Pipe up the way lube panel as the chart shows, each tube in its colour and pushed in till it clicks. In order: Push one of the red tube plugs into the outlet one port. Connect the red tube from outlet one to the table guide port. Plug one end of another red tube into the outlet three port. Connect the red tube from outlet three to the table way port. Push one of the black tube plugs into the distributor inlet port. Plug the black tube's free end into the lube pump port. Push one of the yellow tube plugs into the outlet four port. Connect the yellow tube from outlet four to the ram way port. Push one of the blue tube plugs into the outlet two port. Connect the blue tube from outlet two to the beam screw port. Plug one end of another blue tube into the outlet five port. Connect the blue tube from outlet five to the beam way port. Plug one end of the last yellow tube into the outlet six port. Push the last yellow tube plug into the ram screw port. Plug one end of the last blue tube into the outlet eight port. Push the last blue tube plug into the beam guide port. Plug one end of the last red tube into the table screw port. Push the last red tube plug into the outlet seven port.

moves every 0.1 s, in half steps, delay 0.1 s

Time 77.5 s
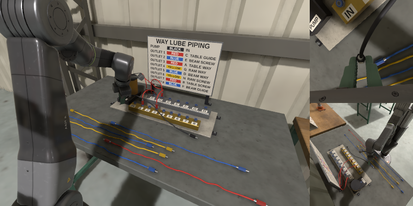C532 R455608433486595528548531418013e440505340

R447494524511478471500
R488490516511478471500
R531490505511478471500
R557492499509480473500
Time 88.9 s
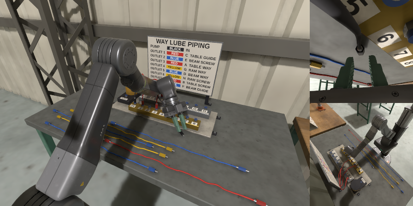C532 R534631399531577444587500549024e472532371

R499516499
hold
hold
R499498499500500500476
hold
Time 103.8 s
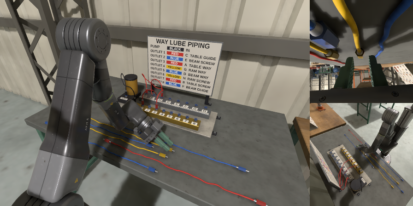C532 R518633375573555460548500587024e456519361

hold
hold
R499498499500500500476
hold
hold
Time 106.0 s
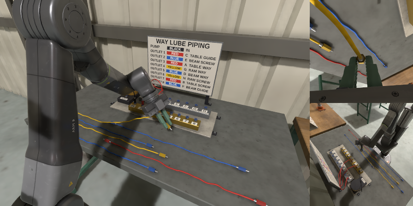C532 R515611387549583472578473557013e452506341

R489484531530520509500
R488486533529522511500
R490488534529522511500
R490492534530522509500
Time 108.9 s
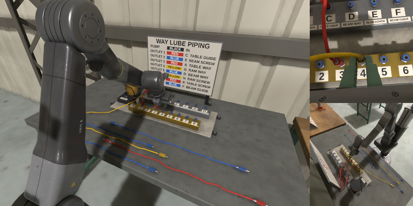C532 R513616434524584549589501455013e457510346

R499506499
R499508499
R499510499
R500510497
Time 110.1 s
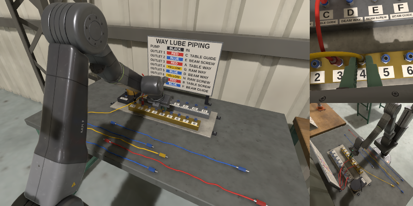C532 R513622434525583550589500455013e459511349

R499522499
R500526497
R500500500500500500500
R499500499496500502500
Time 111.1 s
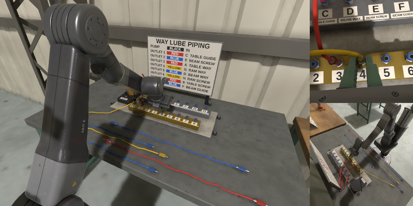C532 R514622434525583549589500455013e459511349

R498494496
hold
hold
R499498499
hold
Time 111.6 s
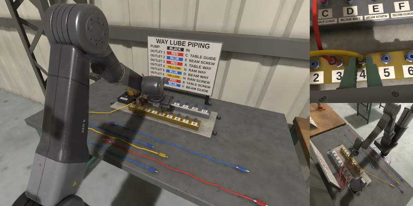C532 R514622434524584549589500455013e459511349

hold
hold
R499498499500500500511
hold
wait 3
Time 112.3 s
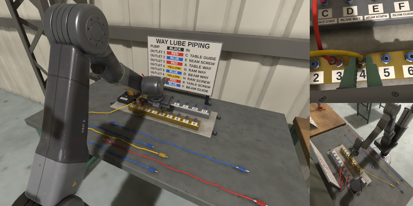C532 R513622434524584549589500455024e459511349

R500498497
R498488493
R492464482
R488438475499500501500
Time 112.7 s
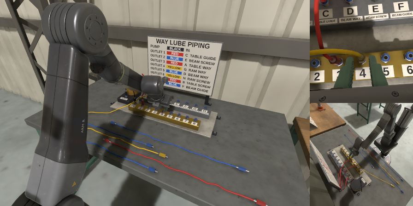C532 R513620433524584549589500455024e458511348

R488420478
R484418485497504506500
R467428494493510513500
R449444501489514520500
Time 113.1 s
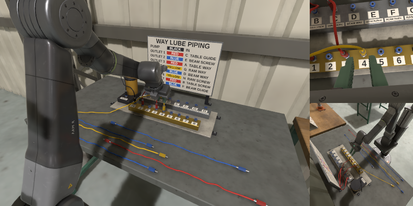C532 R508602429522586546588504452024e452504336

R432464507487516526500
R422478509485518527500
R418488511485518527500
R420494512487518529500
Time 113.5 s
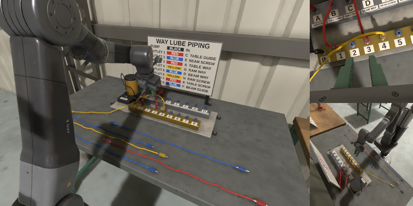C532 R493596431510593534579514440024e448504336

R420500512487518529500
R420500512485518530520
R417500512485518530500
R418500511485518527500
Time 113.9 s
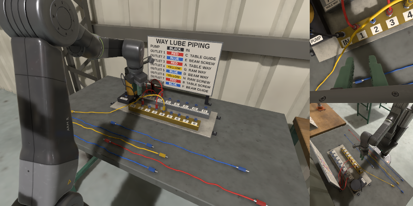C532 R475596434493597524565523428024e446505340

R420500512485518527500
R420498512487518529500
R420500512487518529500
R420498509485518530500
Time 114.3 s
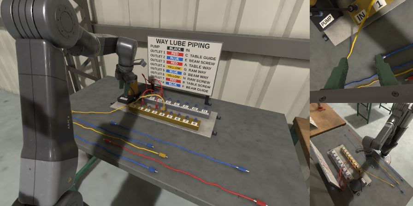C532 R459596437478596516551526418044e445507344

R421498510485520530500
R420500512487520529500
R418500511487518529500
R420498509487518529500
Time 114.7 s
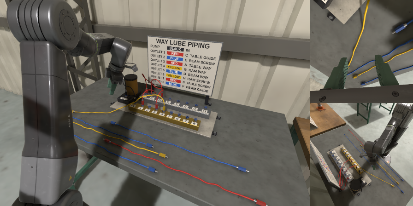C532 R439597440458590510531525408044e442510350

R421498510487518529500
R422498509487518529500
R421500510487518529500
R420500509487518529500
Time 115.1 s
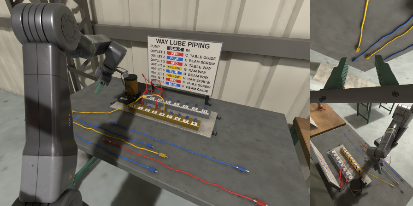C532 R422597443441580508513519403044e440512354

R420500509487520529500
R421504510487520529500
R422510509487518529500
R425516509487518529500
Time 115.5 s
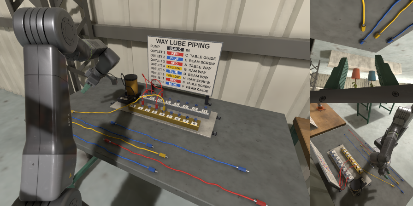C532 R406598445428569509498511401044e438513356

R431526509487516526500
R441534507489514520500
R459536502495508511500
R477528501500504506500
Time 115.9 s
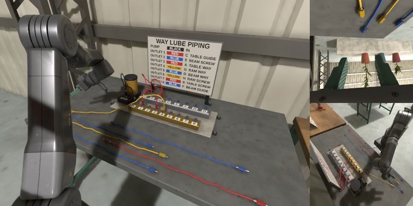C532 R391605447418557512486500401044e434518363

R493512499500502503500
R500502497
hold
hold
hold
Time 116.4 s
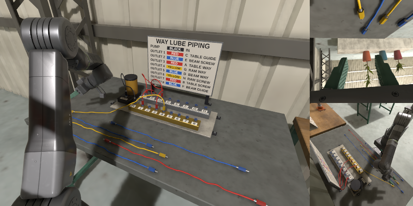C532 R390607448418556512485499401044e434519364

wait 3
R490522496500498500480
R476548496
R466570498501496499500
R462578497503494500500
R467576497
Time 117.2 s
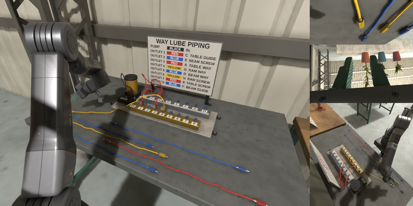C532 R386617448418556511487500401024e432523369

R479568496500498500500
R489550497
R496534499
R500516497
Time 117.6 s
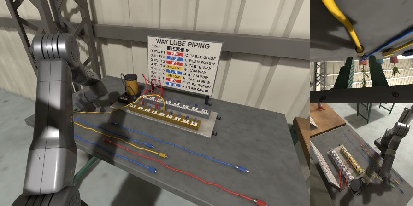C532 R380633447417556509489500401024e429532377

hold
hold
R501498499501500499476
hold
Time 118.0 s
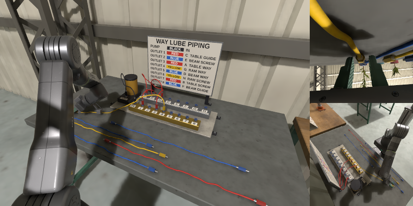C532 R380634447418556509489500401024e429532377

hold
hold
hold
hold
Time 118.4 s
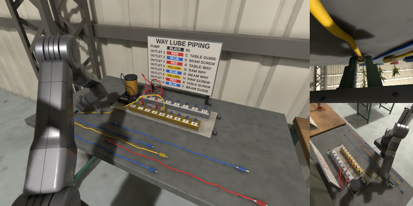C532 R380634447418556509489500401013e428532377

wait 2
R510476498
R518450498500498500500
R528422496504496496500
R534408496507492490500
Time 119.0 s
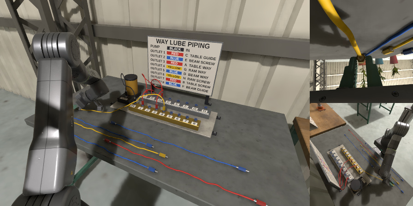C532 R384625447418557509490502400013e430527373

R544404497509488481500
R554410499511486477500
R569420500514484477500
R582432498514484477500
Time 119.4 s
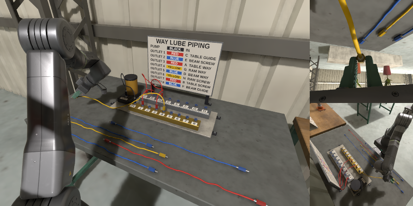C532 R393607447426567507500509400013e432519364

R592450499512484476500
R598466499512484476500
R603482499512484476500
R607488497512484476500
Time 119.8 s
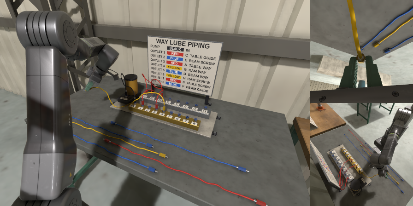C532 R414598448438578505514518403013e437515359

R607492497514484477500
R606494499514484477500
R605494497512484476500
R605494497513484474500
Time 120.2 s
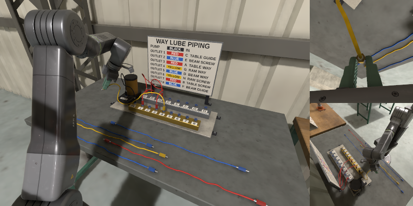C532 R437596448452587507529523407013e442514358

R606494499513484474500
R606494499512486476500
R606494499514486477500
R605494497515484476500
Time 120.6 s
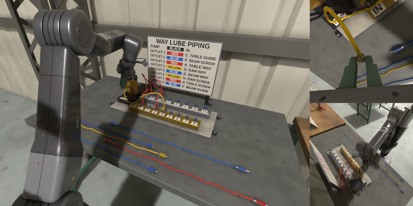C532 R463595448469594512546525415013e449514356

R605492497513484474500
R606492499512486476500
R606494499512486476500
R605494497513484474500
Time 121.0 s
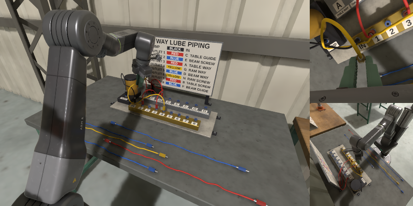C532 R484594448483597517558524422013e453515356

R605492497513484474500
R605492497514484477500
R606494499514486477500
R606494499513486474500
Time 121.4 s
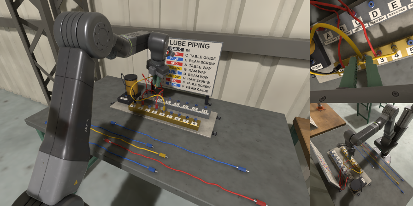C532 R507593447498597526571520433013e459515355

R605492497513484474500
R605492497514484477500
R606494499514486477500
R603498499513486474500
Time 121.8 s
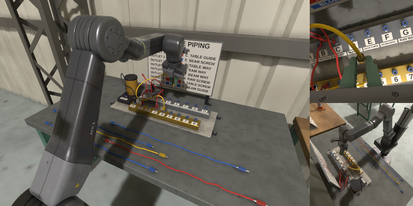C532 R533591447512592537582511444013e469518355

R602510497513486474500
R598526499514486477500
R583550499511488483500
R565572498507492487500
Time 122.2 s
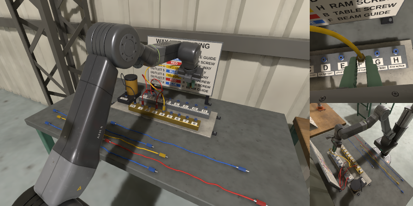C532 R552595447522586546588502453013e475521355

R540582499
R521578498
R507560498
R501542499
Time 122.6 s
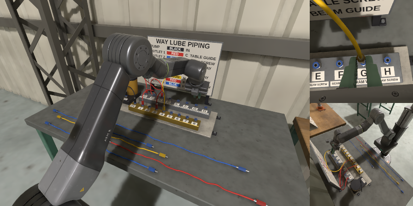C532 R561614447524584548590500455013e483529360

R499520499
R499506499
hold
hold
hold
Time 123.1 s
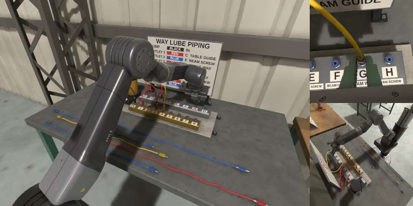C532 R561617447524584548589500455013e484530361

hold
R497498500
hold
R497498500
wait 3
R500500497
R500502494501500499500
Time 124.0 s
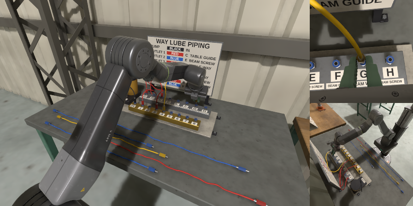C532 R561617447524584548589500455013e484530361

R500506494503500497500
R498508496
R499510499
R499510499
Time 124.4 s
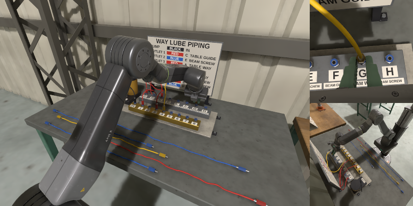C532 R561619447525583549589499455013e484530361

R499508499
R499510499
R499514499
R499518499
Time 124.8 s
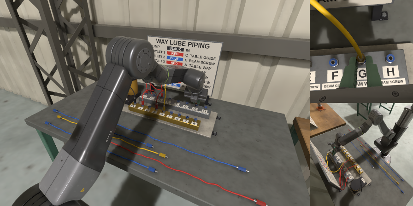C532 R561620447526583549589499455013e484530361

R499518499
R499522499
R499524499
R497526500
